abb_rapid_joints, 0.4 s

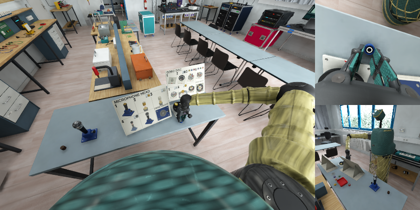R joints 87 62 63 120 73 65 -124, 576 -296 886, 0 0 -100, -12 99 1, 26. Torso joints 811. Base. Head -10 50. Camera 126 -14 1655, 63 -11 -77, -17 -98 0
MoveAbsJ [87.1,61.5,62.8,119.8,73.1,65.1,-124.5], vmax, fine, tool0;
g_MoveTo 26.3;
Set_torso [811.3];
Set_base [0.0,0.0,0.0];
Set_head [-10.1,50.0];

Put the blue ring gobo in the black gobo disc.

MoveAbsJ [89.9,62.4,63.7,120.5,75.9,67.5,-120.9], vmax, fine, tool0;
g_MoveTo 0.0;
